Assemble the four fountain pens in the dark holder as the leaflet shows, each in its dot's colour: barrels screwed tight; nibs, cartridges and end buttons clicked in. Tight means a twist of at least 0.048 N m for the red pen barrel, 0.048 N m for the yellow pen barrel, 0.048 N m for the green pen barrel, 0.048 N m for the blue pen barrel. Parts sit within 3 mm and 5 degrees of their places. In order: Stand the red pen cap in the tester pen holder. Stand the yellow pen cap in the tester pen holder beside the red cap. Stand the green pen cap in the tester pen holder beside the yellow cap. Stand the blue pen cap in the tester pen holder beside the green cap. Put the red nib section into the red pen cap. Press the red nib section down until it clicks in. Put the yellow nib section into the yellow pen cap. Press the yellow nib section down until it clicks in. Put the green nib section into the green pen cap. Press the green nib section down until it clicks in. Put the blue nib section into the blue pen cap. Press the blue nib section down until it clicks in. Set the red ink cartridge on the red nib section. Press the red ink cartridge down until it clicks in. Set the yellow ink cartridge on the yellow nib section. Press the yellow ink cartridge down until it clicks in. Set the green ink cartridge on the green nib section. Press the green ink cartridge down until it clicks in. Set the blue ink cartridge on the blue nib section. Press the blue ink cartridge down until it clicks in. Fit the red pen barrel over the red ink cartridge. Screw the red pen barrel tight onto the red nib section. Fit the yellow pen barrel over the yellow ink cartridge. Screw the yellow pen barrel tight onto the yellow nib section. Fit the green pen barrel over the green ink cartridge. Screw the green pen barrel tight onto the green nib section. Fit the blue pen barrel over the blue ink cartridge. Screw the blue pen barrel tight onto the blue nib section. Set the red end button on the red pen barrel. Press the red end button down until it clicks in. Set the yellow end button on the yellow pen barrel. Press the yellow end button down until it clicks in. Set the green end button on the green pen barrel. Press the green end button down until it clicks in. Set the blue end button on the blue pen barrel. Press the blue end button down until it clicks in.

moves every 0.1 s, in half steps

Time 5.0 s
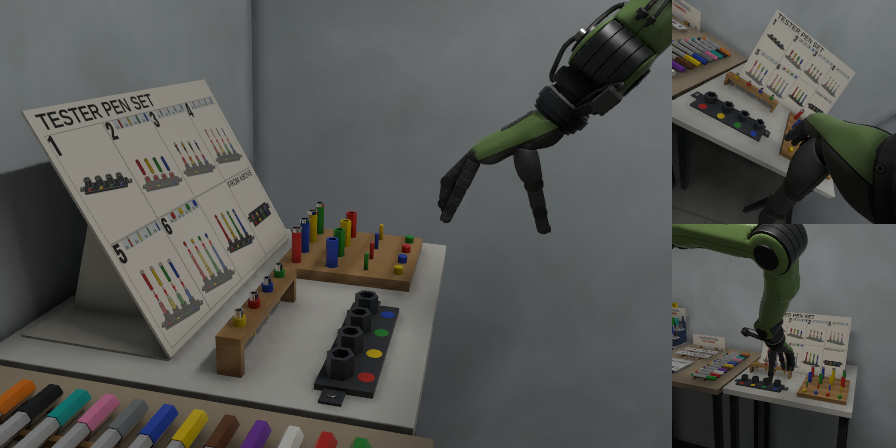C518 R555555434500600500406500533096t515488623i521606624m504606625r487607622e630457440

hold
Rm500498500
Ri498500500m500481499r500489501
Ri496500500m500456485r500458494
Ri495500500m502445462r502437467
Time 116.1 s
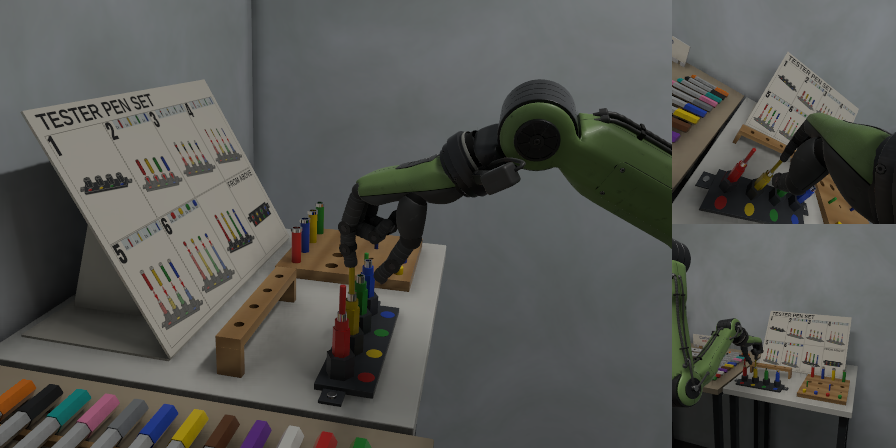C518 R514559403476596512413473542010t515529625i515565626m506543574r490540566e616544376

R506530500500500497500
R507538502
R507544502499500496500
Ri501494500
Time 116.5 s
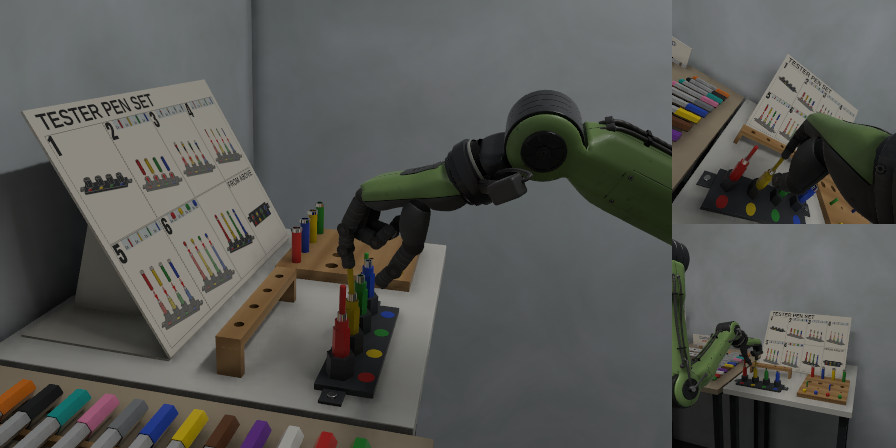C518 R515561402473595513414470541013t515529625i514572625m506543574r490540566e618544376

R506538503i501489500
Ri502486499
Ri502484498
Ri503482498
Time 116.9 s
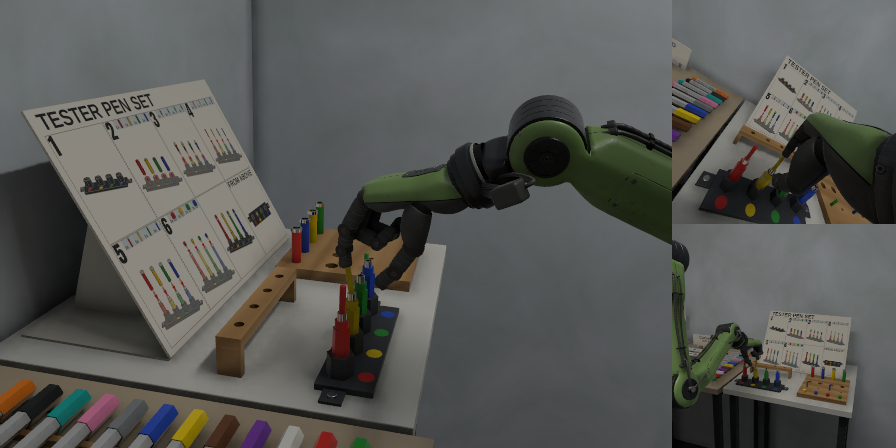C518 R515561403472595513414469540014t515529625i514573626m506543574r490540566e619543377

Ri503481497
R506538500i503480497
R506538500496502487500i503480496
Ri503479496
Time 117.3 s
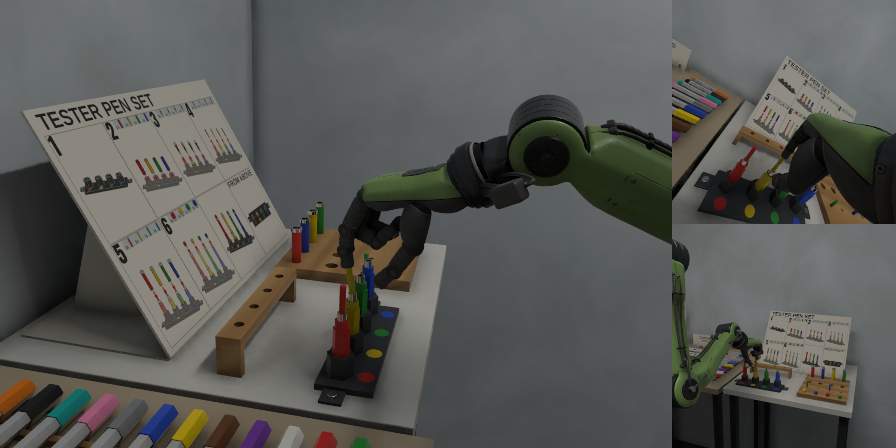C518 R514560403472595513414469540012t515529625i514570626m506543574r490540566e619543377

Ri503479496
R507540499i503479495
hold
R510546499
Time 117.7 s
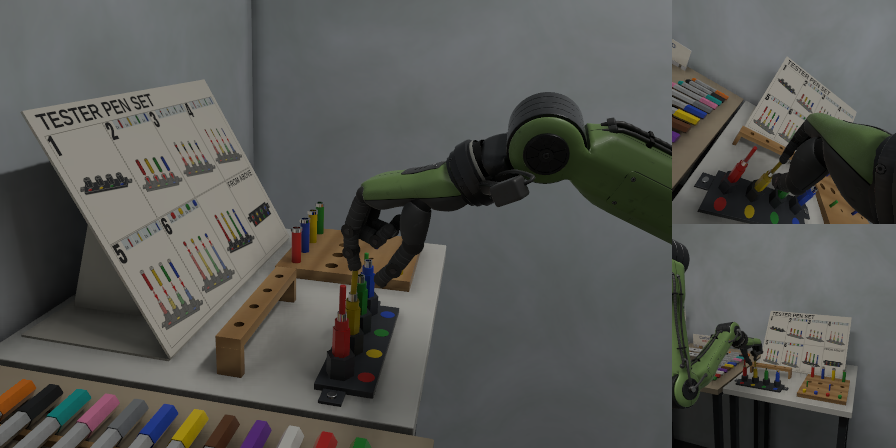C518 R514560403472595513414469540007t515529625i516559624m506543574r490540566e618544377

R511550500
R511550500i501490498
Ri501491498
Ri501491498
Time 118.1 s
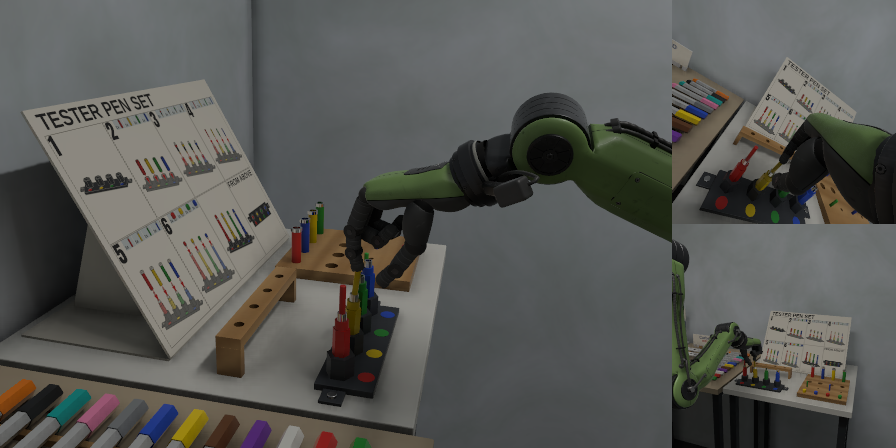C518 R515560402471595513414469540007t515529625i516560624m506543574r490540566e619543376

R507550502496502487500i501492498
hold
Ri501492499
R508544503t500502500i500497500
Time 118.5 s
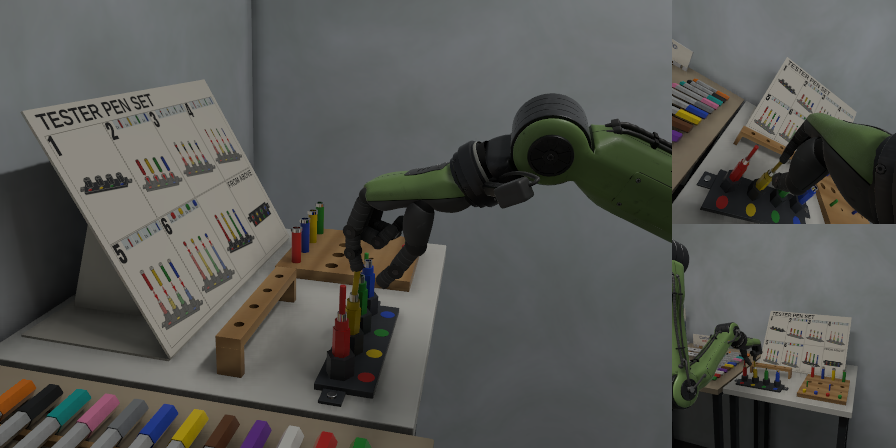C518 R515560402471595513414468540008t515529625i516561624m506543574r490540566e619543376

R507526504495504486500t500501500
R504504504495506486500i500497500
R501486504496506487500
R501472507496508490500i501495500
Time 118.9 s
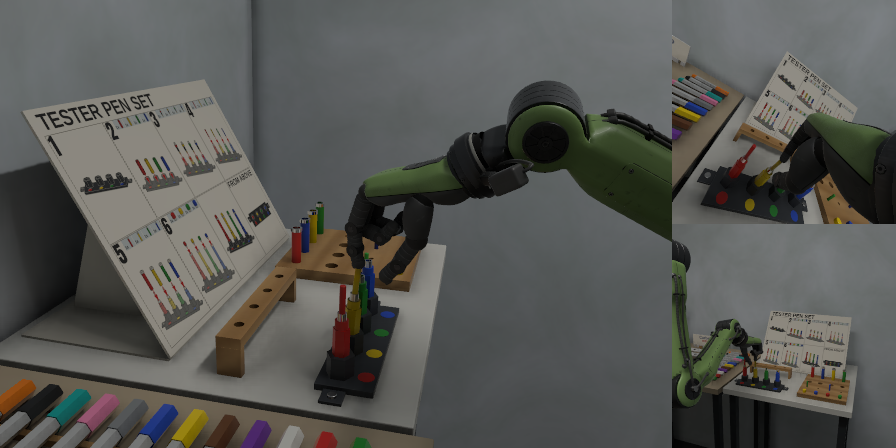C518 R516559403477597512413474543008t515530625i515563626m506543574r490540566e617544377

R502470523496512493500
R501482545497518494500i500501500
R499498572497526494500i499503500
R498508592496532496500i499504500
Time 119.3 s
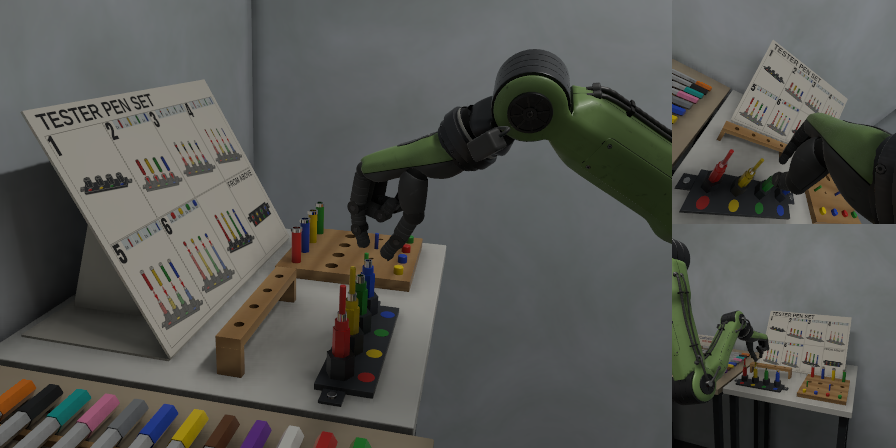C518 R516555411483598512418479554007t515530625i516561625m506543574r490540566e613542387

R500510596496536496500
R501510595496536493500
R501510589497536494500
R501512589496536496500
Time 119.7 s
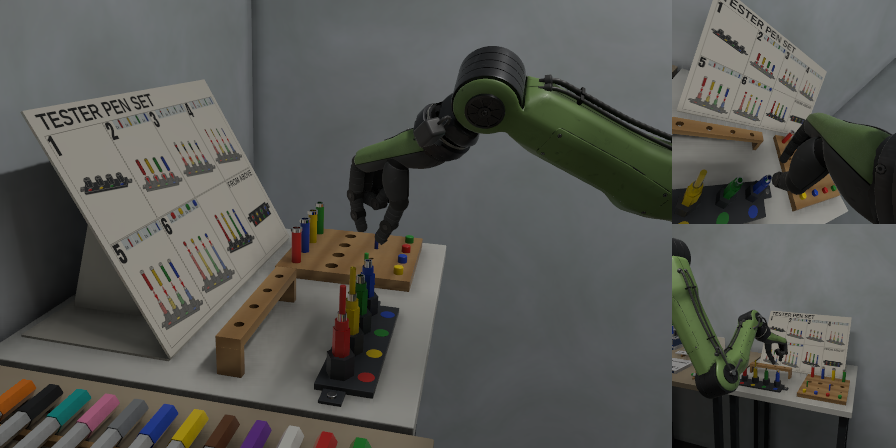C518 R516558430489599512434484573008t515530625i515563625m506543574r490540566e608538401

R501516589496536496500
R503518591496536496500
R503526591494536497500
R503536588494534497500
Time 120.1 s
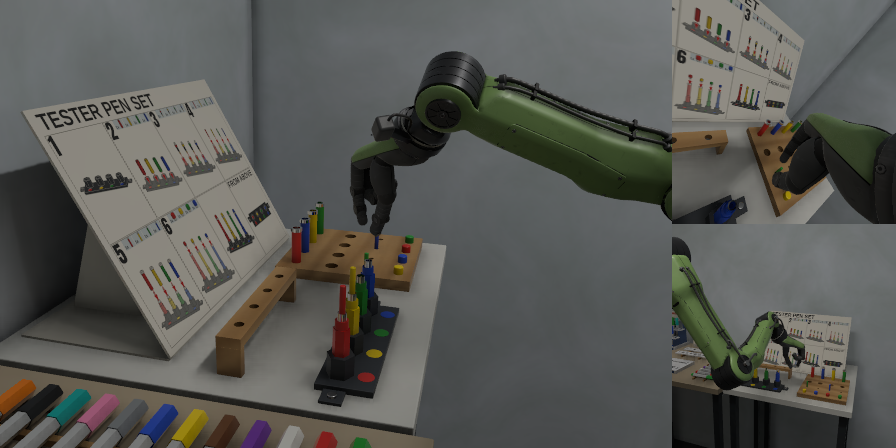C518 R517562448495599509454489588008t515530625i515563625m506543574r490540566e602534408

R503550574494524497500
R504558554494514497500
R502556528496504498500
R501548510497498500500
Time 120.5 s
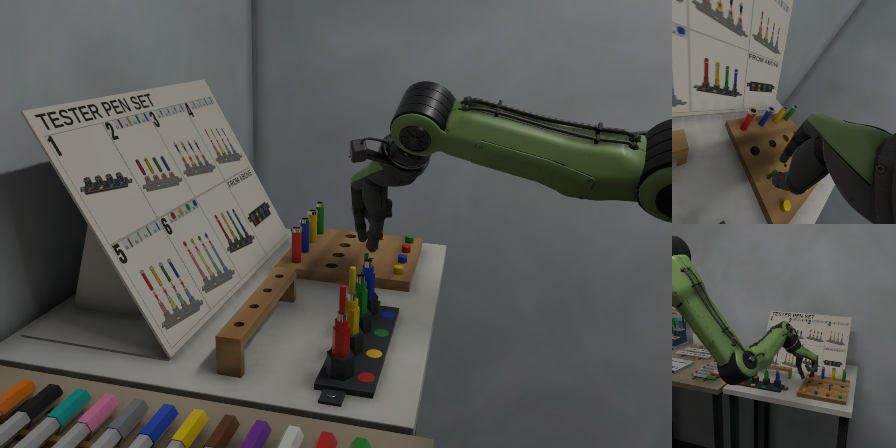C518 R517573459498600506465494594008t515530625i515563625m506543574r490540566e597533410

R501536501499494499500
R503526500
R503514500500496500500
hold
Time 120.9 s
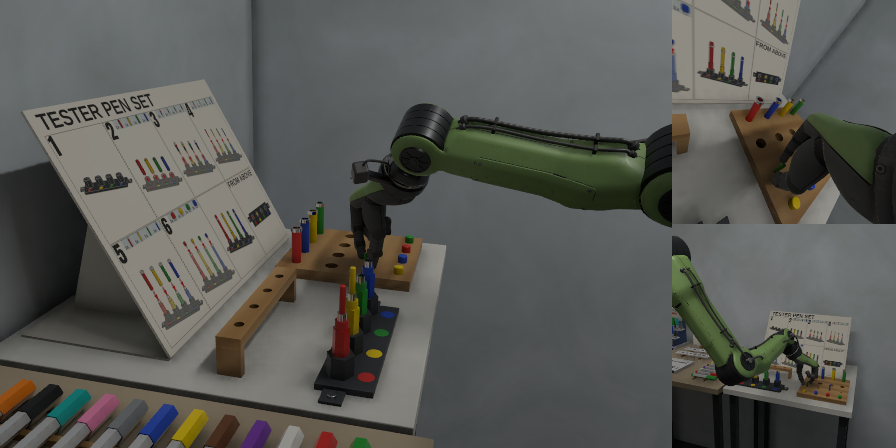C518 R517579460498600505462495592008t515530625i515563625m506543574r490540566e598534409

hold
hold
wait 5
R497498500t500506500i500496500
R497496500
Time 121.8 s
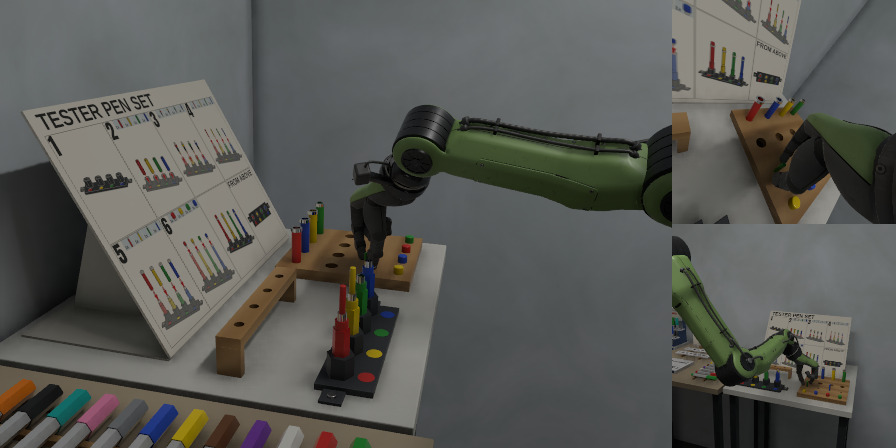C518 R517579460498600505462495592006t515531625i515562625m506543574r490540566e598534409

Rt500506500i501495500
Rt500505500i501495500
Rt500505500i501495500
Rt500505500i500495500
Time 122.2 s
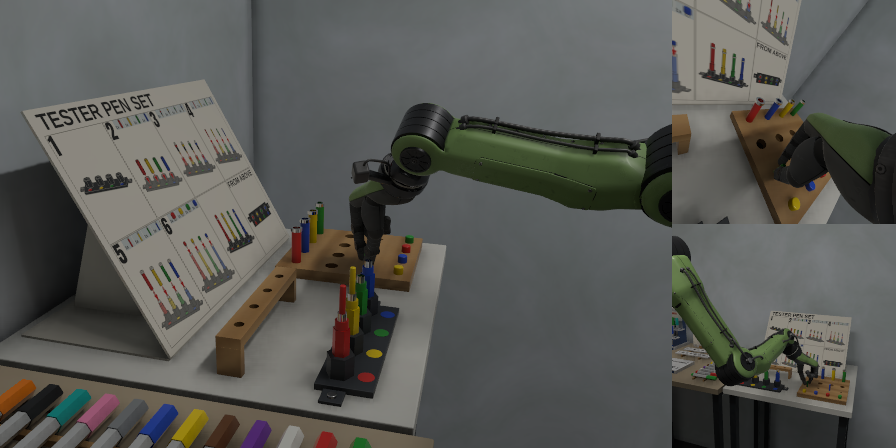C518 R517578460498600505462495592000t515538625i516557626m506543574r490540566e598534409

Rt500504499i500497499
Rt501507497i501493497m500500497r500500498
Rr500500497
Rt501510497i502491497m500500497
